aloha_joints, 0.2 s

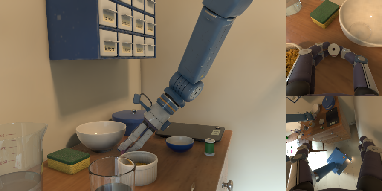R joints 168 18 87 25 -70 46, 561 -190 389, 23 64 -73, 58 -69 -43, 126, tips 0 -75 146, 12 74 147, -12 74 147. L joints 124 18 86 94 46 31, 624 501 33, 19 68 -71, 94 -34 -8, 16, tips 0 16 146, 12 -18 146, -12 -16 147. Torso joints 785. Camera -3 695 271, 92 -36 -15, -37 -93 -2
[2.160, 0.313, 1.497, 1.645, 0.807, 0.546, 0.12, 0.000, 0.016, 0.146, 0.012, -0.018, 0.146, -0.012, -0.016, 0.147, 2.940, 0.318, 1.521, 0.441, -1.223, 0.799, 1.00, 0.000, -0.075, 0.146, 0.012, 0.074, 0.147, -0.012, 0.074, 0.147, 0.785]

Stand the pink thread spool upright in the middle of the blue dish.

[2.159, 0.313, 1.496, 1.644, 0.807, 0.546, 0.00, 0.000, 0.009, 0.144, 0.012, -0.013, 0.145, -0.012, -0.014, 0.146, 2.939, 0.318, 1.520, 0.442, -1.223, 0.799, 1.00, 0.000, -0.075, 0.146, 0.012, 0.074, 0.147, -0.012, 0.074, 0.147, 0.785]
